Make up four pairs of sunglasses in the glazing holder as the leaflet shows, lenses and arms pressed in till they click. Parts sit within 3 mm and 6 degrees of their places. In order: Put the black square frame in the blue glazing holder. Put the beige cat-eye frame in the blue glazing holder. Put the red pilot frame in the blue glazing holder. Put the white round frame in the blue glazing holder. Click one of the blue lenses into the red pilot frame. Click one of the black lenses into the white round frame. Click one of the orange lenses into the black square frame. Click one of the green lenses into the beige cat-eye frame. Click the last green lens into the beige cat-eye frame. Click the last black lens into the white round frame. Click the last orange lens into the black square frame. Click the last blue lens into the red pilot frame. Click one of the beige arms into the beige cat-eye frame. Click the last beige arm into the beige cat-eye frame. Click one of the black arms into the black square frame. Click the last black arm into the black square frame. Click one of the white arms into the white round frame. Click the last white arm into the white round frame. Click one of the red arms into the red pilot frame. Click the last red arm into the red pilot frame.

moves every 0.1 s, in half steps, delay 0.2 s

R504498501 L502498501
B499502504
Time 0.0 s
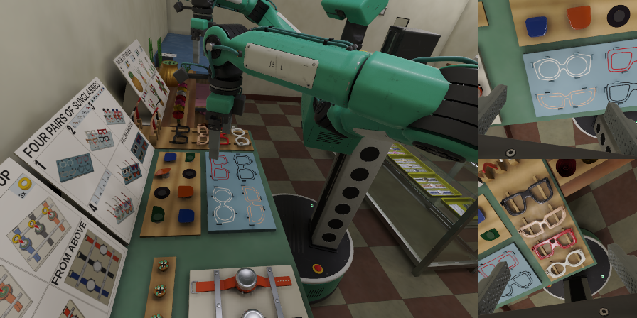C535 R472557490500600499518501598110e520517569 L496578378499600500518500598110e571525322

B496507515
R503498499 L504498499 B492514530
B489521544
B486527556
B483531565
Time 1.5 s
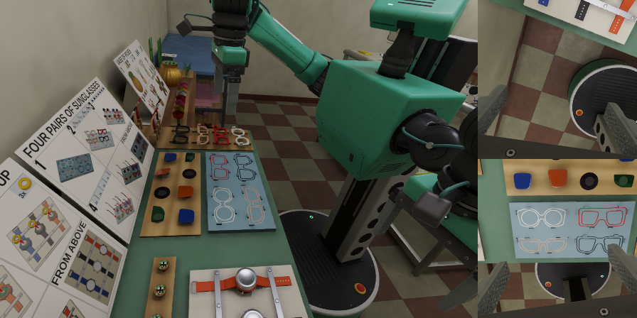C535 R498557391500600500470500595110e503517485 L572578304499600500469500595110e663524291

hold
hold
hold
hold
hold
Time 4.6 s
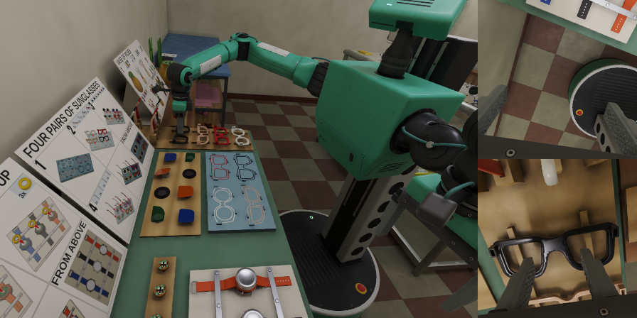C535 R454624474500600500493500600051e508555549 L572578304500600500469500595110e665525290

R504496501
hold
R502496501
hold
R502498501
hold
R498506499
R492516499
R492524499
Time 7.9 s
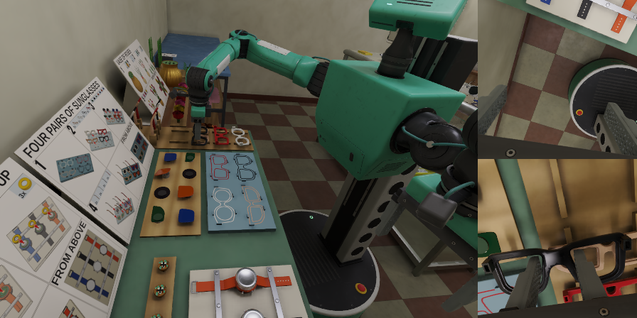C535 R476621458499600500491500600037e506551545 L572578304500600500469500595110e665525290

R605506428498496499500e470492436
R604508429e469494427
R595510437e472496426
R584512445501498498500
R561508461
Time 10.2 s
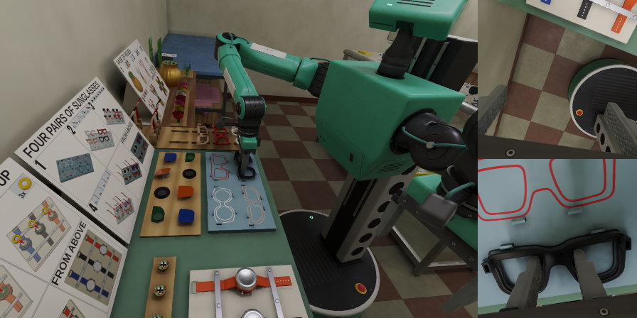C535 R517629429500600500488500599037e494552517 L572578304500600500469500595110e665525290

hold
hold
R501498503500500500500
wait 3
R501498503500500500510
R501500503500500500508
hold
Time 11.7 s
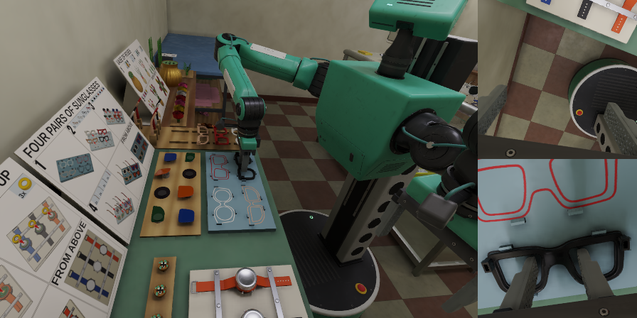C535 R517628430501600500488500599045e494551518 L572578304500600500469500595110e665525290

R443480569
R431482585e539500593
R425488596e547500600
R422492597
R421498595
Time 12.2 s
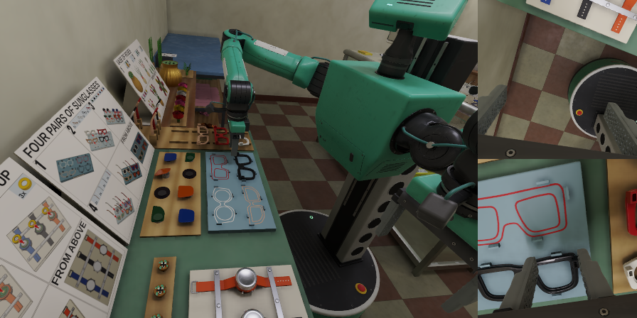C535 R505622443501600499488501599045e501550535 L572578304500600500469500595110e665525290

R422502593
R427508588
R437510579e532512541
R454508558e522504527
R469504538
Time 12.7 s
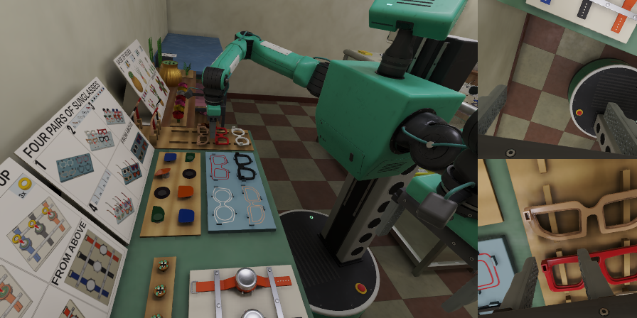C535 R482622471501600499488501599045e515555558 L572578304499600500469500595110e665525290

R484502520
hold
hold
hold
hold
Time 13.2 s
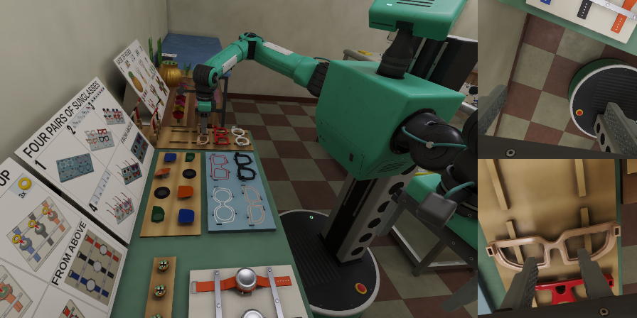C535 R476623478500600499488501599045e517555561 L572578304500600500469500595110e665525290

hold
R503498499
hold
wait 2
R498512499
R497526497501502503500
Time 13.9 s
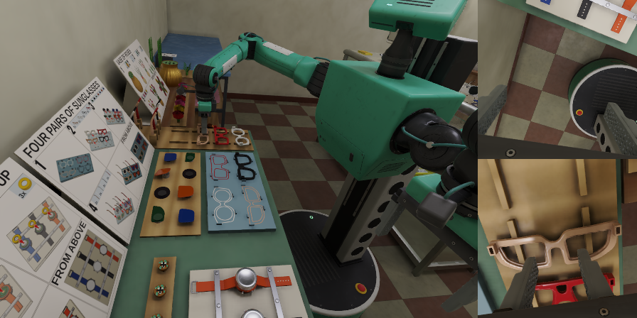C535 R477623477500600500488500599045e517555561 L572578304500600500469500595110e665525290

R499528497
R500524500
R501514503
R501506503
hold
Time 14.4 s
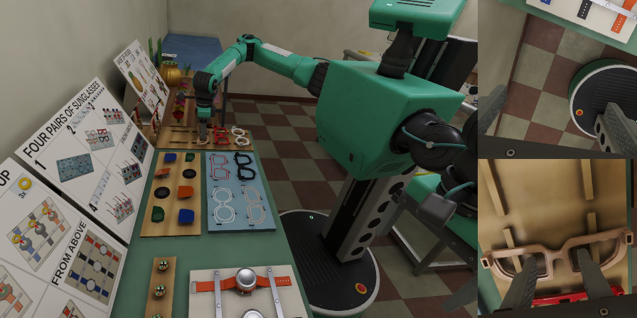C535 R476629477499600500489500599045e516557559 L572578304500600500469500595110e665525290

hold
R502498501500500500477
hold
hold
hold
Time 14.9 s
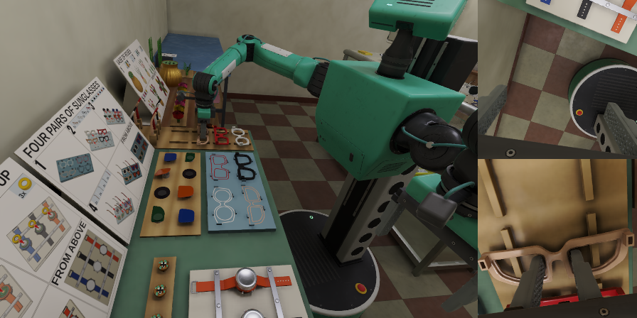C535 R476630477499600500489500599030e516557559 L572578304500600500469500595110e665525290

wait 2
R503480497
R506462489
R519462466
R535474440e471480462
R546482415e458480444
R554486398e450482427
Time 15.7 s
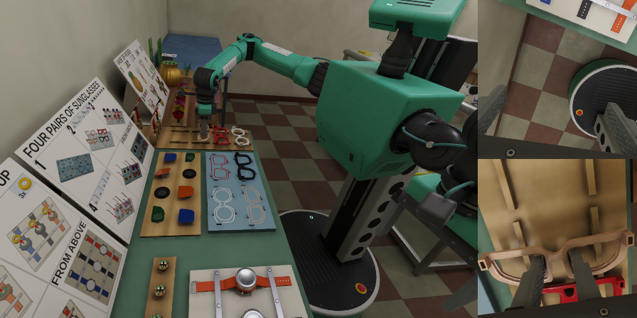C535 R479623472499600500489500599030e513554556 L572578304500600499469500595110e665525290

R559488392e448482415
R559490392e451482408
R561492392e454484398
R561494392e459486391
R559498392e464492389
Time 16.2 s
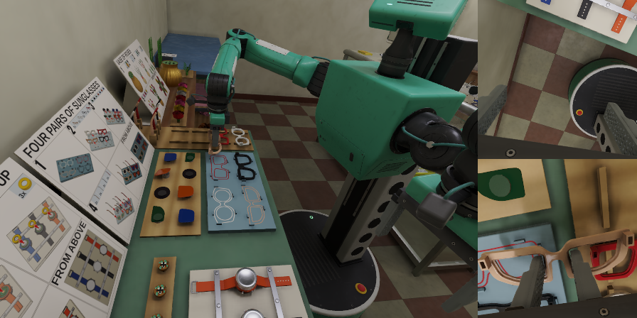C535 R493621444499600501489499599030e500549532 L572578304500600499469500595110e665525290

R559502392e470496385
R559504392e477498383
R558506393e484502379
R558508393e493504380
R557510395
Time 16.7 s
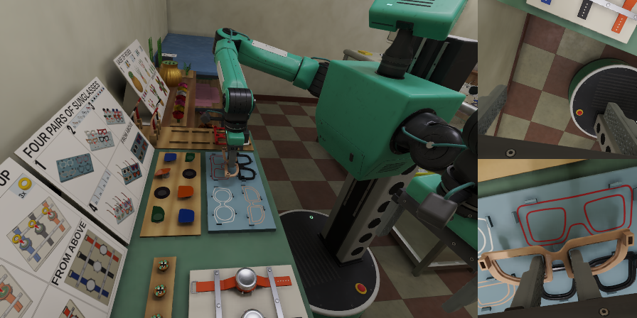C535 R507621417500600501489499599030e493547506 L572578304500600499469500595110e665525290

R555510403
R545510416
R533508440
R522504463
R510500484
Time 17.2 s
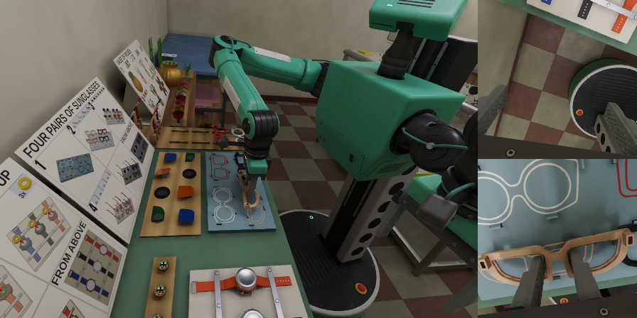C535 R522624389500600501489499599030e493549476 L572578304500600500469500595110e665525290

R503500497
hold
R501498503
hold
hold
R501498504
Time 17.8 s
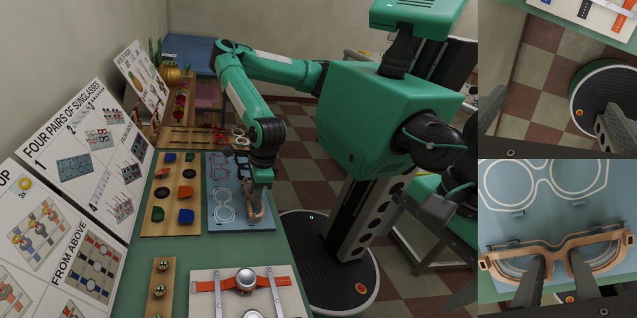C535 R525625384500600500489500599030e494550470 L572578304500600500469500595110e665525290

hold
R501498504
hold
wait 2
R504512501500498500500
R508526501
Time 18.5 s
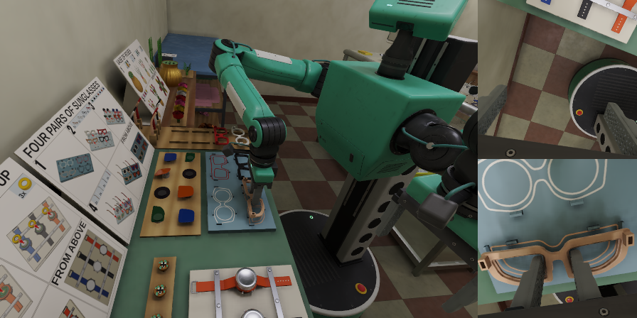C535 R525625385500600500489500599030e494550470 L572578304499600500469500595110e665525290

R506526500
R503518503
hold
hold
hold
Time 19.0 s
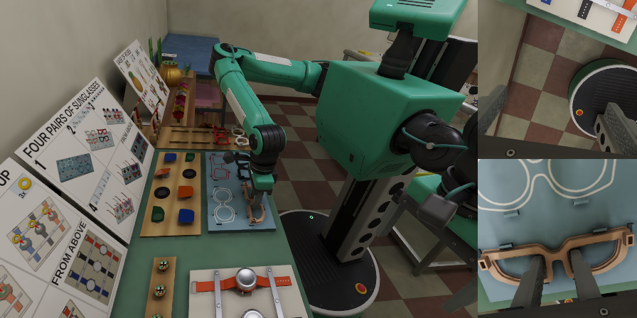C535 R526630384500600500488500599030e494553469 L572578304499600500469500595110e665525290

R499498502499500502510
R499498502499500502508
hold
hold
R501488503500500500509
R499468508
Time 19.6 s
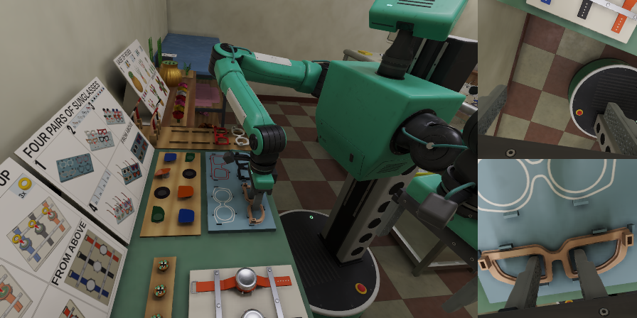C535 R525630384499600500488500599038e494553469 L572578304499600500469500595110e665525290

R494460530e497470531
R482468562
R471478592
R465482615501500498500
R461484626
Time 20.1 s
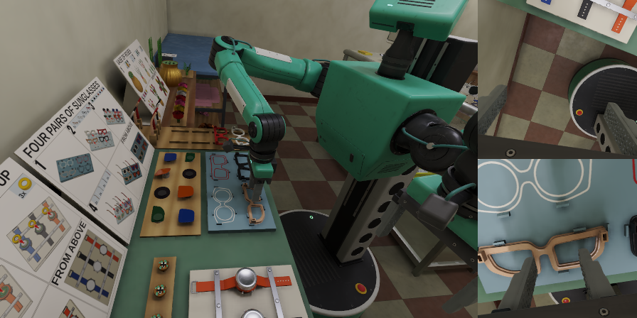C535 R523623393499600500488500599047e493548482 L572578304499600500469500595110e665525290

R459486630e508494637
R459490630e518494643
R460492628e529502638
R462498629e539512640
R459500630e550516637
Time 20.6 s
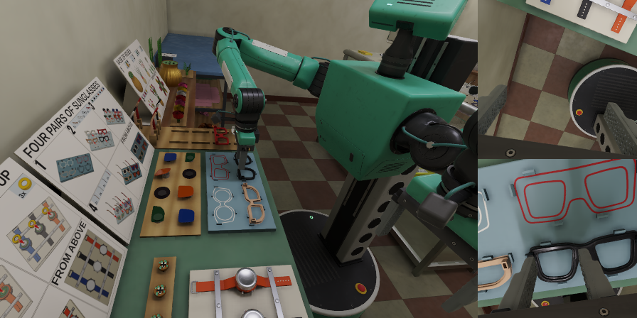C535 R512620427499600500487500599047e496547520 L572578304499600500469500595110e665525290

R459504630e560516633
R459508630e569524627
R461510624500500500500e574524612
R463512614
R470510593
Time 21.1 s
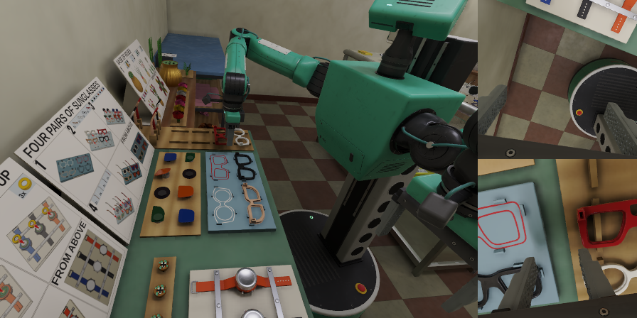C535 R500621461500600499487500599047e513552556 L572578304499600500469500595110e665525290

R481508565
R489504536
hold
hold
hold
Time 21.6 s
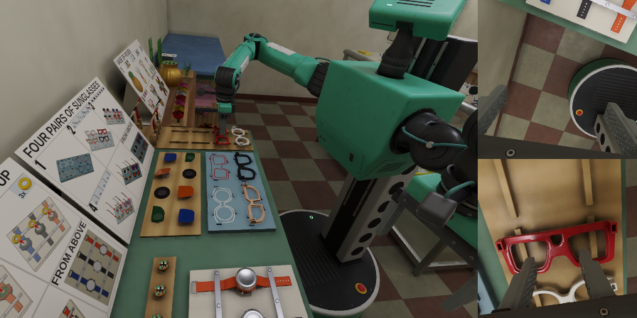C535 R494623479500600499487501599047e524556567 L572578304500600500469500595110e664525290

R501498503
R499500502
R498514499
R496526499
R496528499
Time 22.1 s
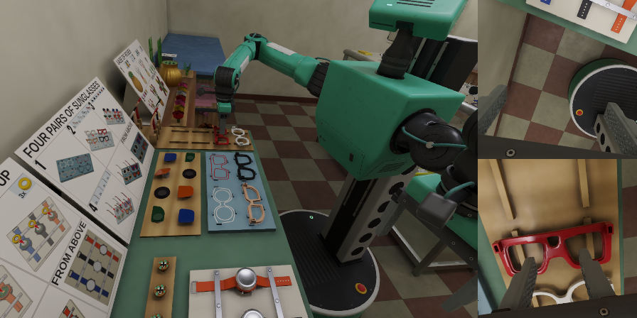C535 R494623480499600500488500599047e524556567 L572578304500600500469500595110e664525290

R500522500
R502514501
R502506501
hold
hold
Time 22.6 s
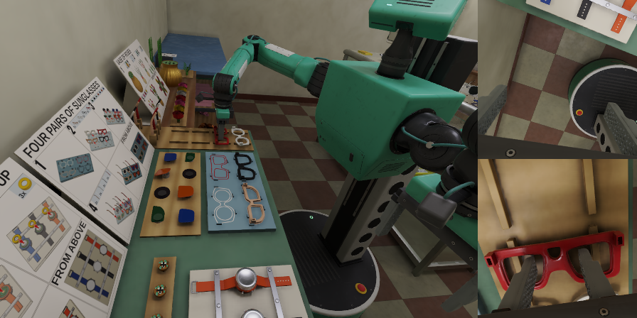C535 R493630479500600500488500599047e522558566 L572578304500600500469500595110e664525290

R502498501500500500478
hold
hold
hold
hold
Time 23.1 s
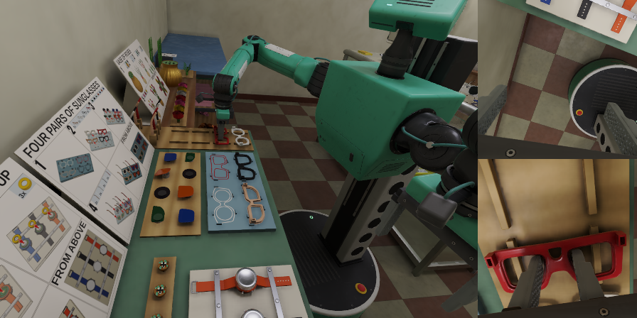C535 R494630479500600500487500599033e522558566 L572578304500600500469500595110e664525290

hold
hold
hold
R500500500
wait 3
R501480496
R503462486e491478488
R504462459e471474468
R504472429e448478443
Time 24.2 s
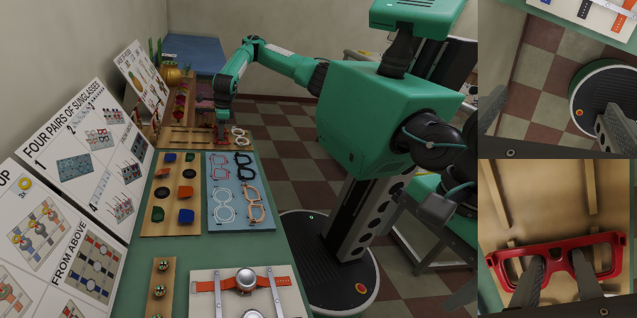C535 R493627478500600500488500599033e521556565 L572578304500600499469500595110e664525290

R504484401e431478415
R504492382e424478394
R505496376500500500500e427484380
R508502377e437490381
R508508386e449496388
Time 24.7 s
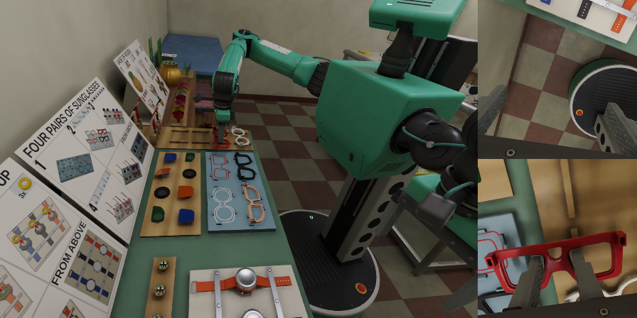C535 R494622458500600500487500599033e508551548 L572578304500600499469500595110e664525290

R505510400
R504508429
R503504456
R502502482
hold
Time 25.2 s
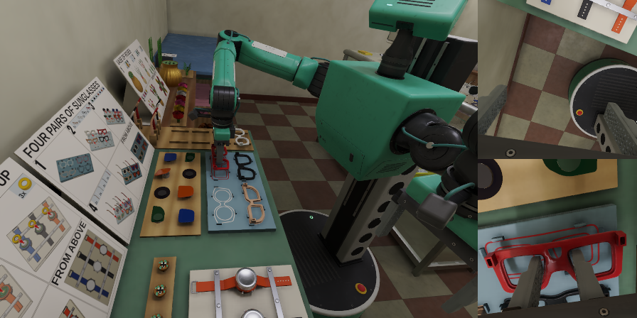C535 R496624429500600501488499599033e495550520 L572578304500600500469500595110e665525290

hold
R499498502
R499500502
R502514501
R502526501
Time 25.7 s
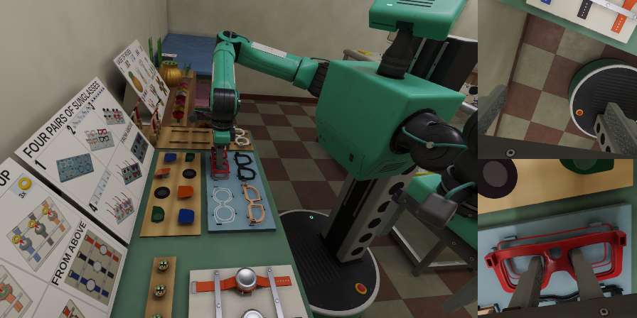C535 R496624426500600500488500599033e494551518 L572578304499600500469500595110e665525290

R502526501
R501518503
R501508503
hold
hold
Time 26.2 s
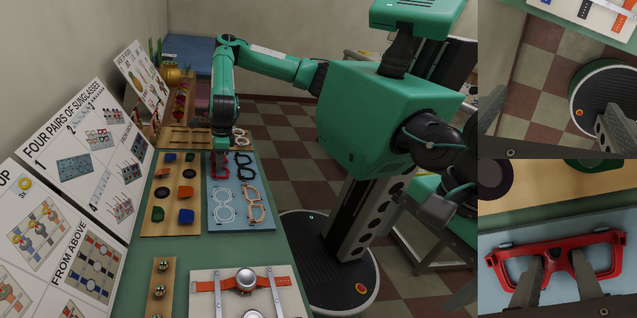C535 R496630426500600500488500599033e494553517 L572578304500600500469500595110e665525290

R502500501500500500510
R501500503500500500508
hold
hold
R501488504
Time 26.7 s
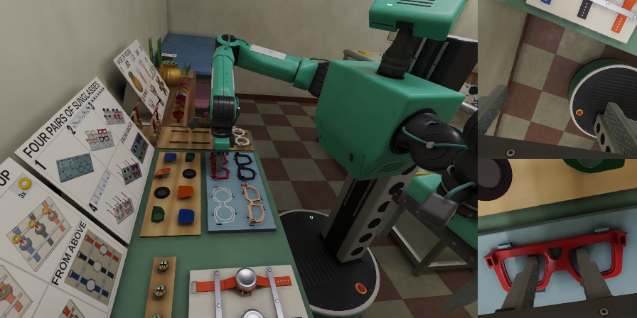C535 R496630426500600500488500599041e494554517 L572578304499600500469500595110e665525290

R504468508
R511458529499498502500
R524466564e522478563
R535476596500496500500e534486593
R542482618501494498500e548496613
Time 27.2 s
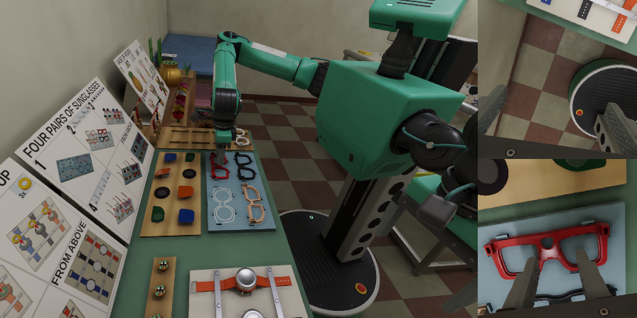C535 R497624430499600500487500599041e495551520 L572578304500600500469500595110e665525290

R545490627501492498500e561510624
R546496630501492498500e575514632
R546502625501492498500
R542508618500494500500
R535508596500496500500
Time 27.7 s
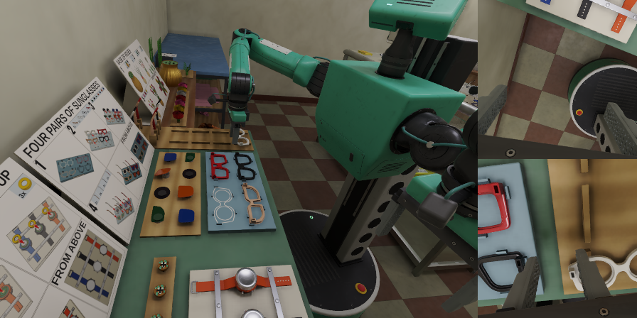C535 R508621462500600500481500598041e510551551 L572578304499600500469500595110e665525290

R525508566
R514506537503498499500
R506502517
hold
hold
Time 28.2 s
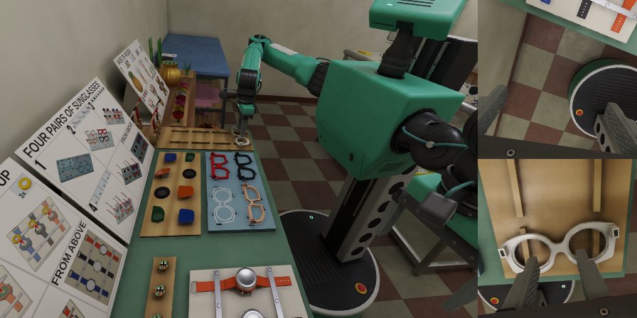C535 R515623481500600500478500597041e529558572 L572578304499600500469500595110e664525290

hold
R497514501
R495526502500498500500
R497528503
R500522500
R502514501
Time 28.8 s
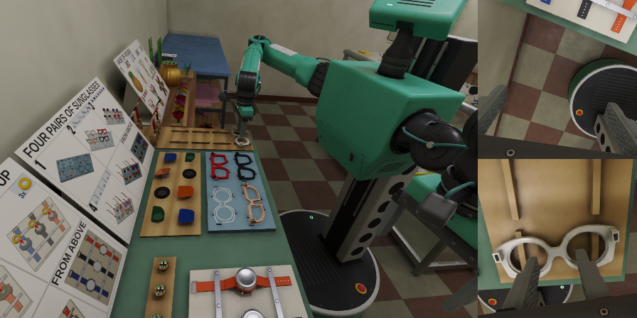C535 R514626481500600500477500597041e529559572 L572578304500600500469500595110e664525290

R502506501
hold
hold
R502500501500500500479
hold
